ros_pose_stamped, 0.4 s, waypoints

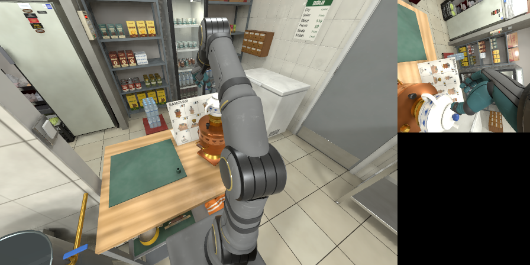R 480 -114 1347, 12 -44 -89, 96 29 -2, 36, tips 13 15 105, 18 64 106, 3 63 105. Base. Camera 16 124 1559, 68 -31 -66, -42 -91 0
pose: {position: {x: 0.4797, y: -0.1144, z: 1.3472}, orientation: {x: 0.577, y: 0.783, z: -0.145, w: 0.181}}
gripper: {position: 0.0361}
thumb: {thumb_x: 0.0129, thumb_y: 0.0150, thumb_z: 0.1046}
index: {index_x: 0.0178, index_y: 0.0641, index_z: 0.1055}
middle: {middle_x: 0.0029, middle_y: 0.0635, middle_z: 0.1053}
base: {forward: 0.0000, left: 0.0000, turn_left: 0.000}

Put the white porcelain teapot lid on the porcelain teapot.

finished: true
